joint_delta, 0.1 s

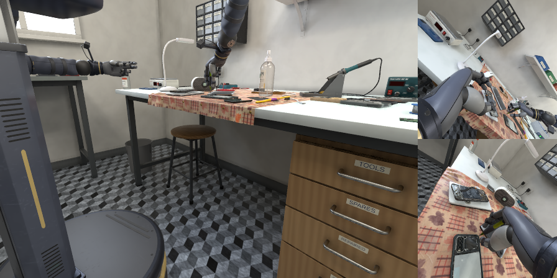R joints 93 39 -135 87 -7 6 98, 582 -161 817, 10 12 -99, 60 78 15, 22, tips 15 28 125, 24 66 125, 6 66 125, -10 41 66, -22 39 58. L joints -17 27 6 103 121 -35 -4, 470 229 905, 29 -96 0, -96 -29 0, 35, tips 15 -22 124, 24 -72 125, 6 -72 125, -10 -40 66, -22 -39 59. Torso joints 703. Base. Camera -283 -670 856, 82 49 -29, 52 -86 0

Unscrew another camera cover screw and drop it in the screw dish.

R506487481584639264521501t500500500i500501500m500501500r500500500l500501501 L503498499498497499502499t500500500i500500500m500500500r500500500l500500499 B500500500
